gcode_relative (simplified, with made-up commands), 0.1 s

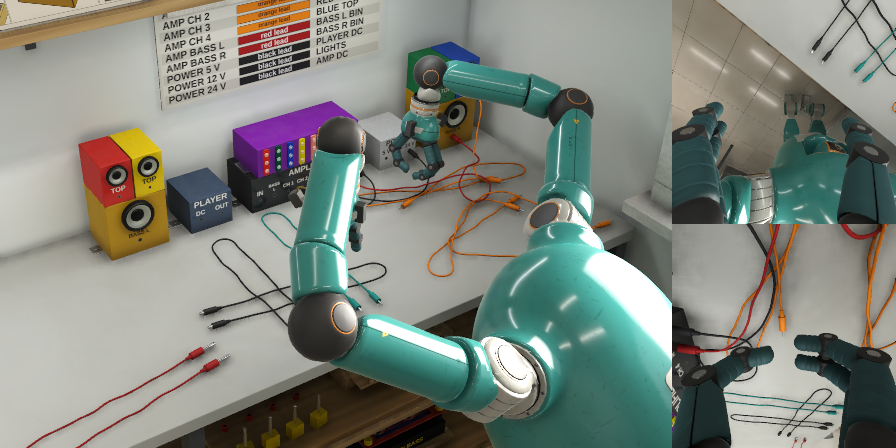R 456 -434 80, 6 17 -98, -95 31 -1, 20, tips 0 -19 129, 12 18 130, -12 18 131. L 372 167 258, 0 0 -100, 0 -100 0, 126, tips 0 75 145, 12 -74 147, -12 -74 147. Base. Camera -136 1379 1231, 32 -76 -56, -92 -40 2

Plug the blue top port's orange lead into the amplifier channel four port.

T1 G91 G1 X2.1 Y5.1 Z-13.9 A0.0 B0.0 C0.0 S19.5
